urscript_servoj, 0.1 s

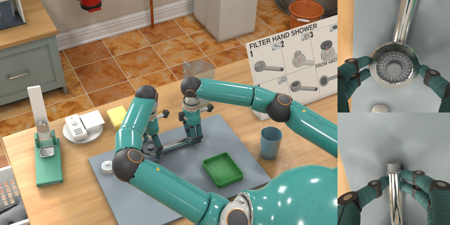R joints 134 3 -74 37 98 -97 -122, 515 189 35, 0 0 -100, -99 -11 0, 17, tips 0 -16 145, 12 18 146, -12 18 146. L joints -28 131 61 92 -63 85 -134, 497 347 59, 1 0 -100, -96 -27 -1, 78, tips 0 49 145, 12 -45 147, -12 -45 147. Torso joints 368. Base. Camera -691 636 1351, 70 -21 -68, -31 -95 -2
servoj([2.3419, 0.0449, -1.2875, 0.6519, 1.7157, -1.6876, -2.1320]) # right
rq_move(221) # right
set_thumb([0.000, -0.016, 0.145]) # right
set_index([0.012, 0.018, 0.146]) # right
set_middle([-0.012, 0.018, 0.146]) # right
servoj([-0.4858, 2.2845, 1.0666, 1.6070, -1.1040, 1.4866, -2.3381]) # left
rq_move(98) # left
set_thumb([0.000, 0.049, 0.145]) # left
set_index([0.012, -0.045, 0.147]) # left
set_middle([-0.012, -0.045, 0.147]) # left
set_torso([0.368])
set_base([0.000, 0.000, 0.0000])

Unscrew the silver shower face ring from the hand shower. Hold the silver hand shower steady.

servoj([2.3421, 0.0446, -1.2876, 0.6505, 1.7159, -1.6877, -2.1323]) # right
rq_move(250) # right
set_thumb([0.000, 0.013, 0.129]) # right
set_index([0.012, -0.009, 0.133]) # right
set_middle([-0.012, -0.009, 0.133]) # right
servoj([-0.4795, 2.2862, 1.0596, 1.6091, -1.1049, 1.4852, -1.8390]) # left
rq_move(130) # left
set_thumb([0.000, 0.030, 0.144]) # left
set_index([0.012, -0.031, 0.146]) # left
set_middle([-0.012, -0.029, 0.146]) # left
set_base([0.000, 0.000, -0.0001])
